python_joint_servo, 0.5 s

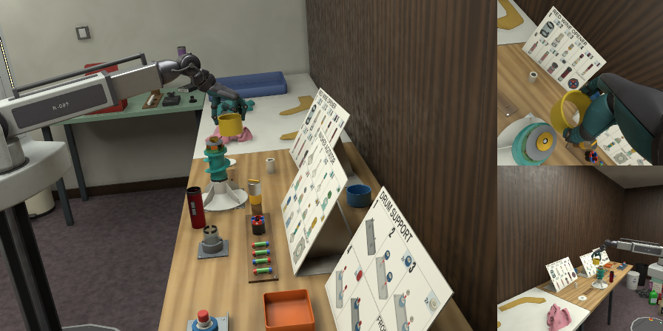R joints -42 96 123 -6 -59 11, 578 483 1060, 1 1 -100, 84 55 1, 72, tips 15 3 123, 24 92 122, 6 89 123, -8 28 65, -17 31 56. Torso joints 696. Base. Camera 1253 -1065 1555, -35 86 -37, 94 33 -10
arm.servo_j([-0.741, 1.675, 0.123, -0.108, -1.024, 0.187])
arm.gripper.move(0.072)
arm.move_thumb(0.015, 0.003, 0.123)
arm.move_index(0.024, 0.092, 0.122)
arm.move_middle(0.006, 0.089, 0.123)
arm.move_ring(-0.008, 0.028, 0.065)
arm.move_little(-0.017, 0.031, 0.056)
torso.move(0.696)
base.move(0.000, 0.000, 0.000)

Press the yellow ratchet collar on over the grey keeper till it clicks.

arm.servo_j([-0.797, 1.693, 0.071, -0.180, -1.068, 0.312])
arm.gripper.move(0.058)
arm.move_thumb(0.019, 0.054, 0.109)
arm.move_index(0.022, 0.069, 0.123)
arm.move_middle(0.006, 0.062, 0.117)
arm.move_ring(-0.008, 0.029, 0.064)
arm.move_little(-0.016, 0.031, 0.057)
